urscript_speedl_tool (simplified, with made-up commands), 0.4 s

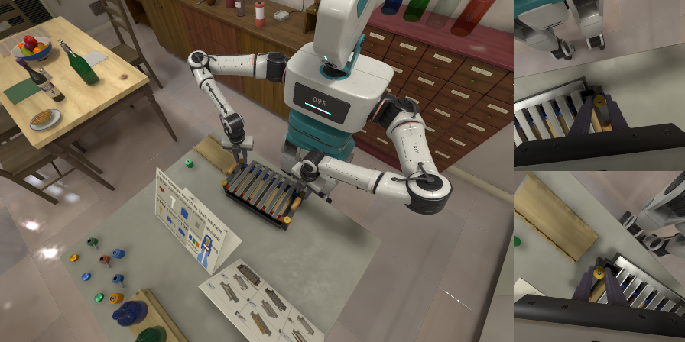R -113 858 564, 0 100 0, 99 0 -13, 26. L 158 856 386, -1 100 0, 71 1 -70, 32. Base. Camera 986, -4 86 51, 100 5 0

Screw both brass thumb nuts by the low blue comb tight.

right: speedl(in_tool([0.000, 0.000, 0.000, 0.00, 0.00, 0.37]), a=5)
right: rq_move(255)
left: speedl(in_tool([0.000, 0.000, 0.000, 0.00, 0.00, 0.37]), a=5)
left: rq_move(255)
set_base([0.000, 0.000, 0.000])
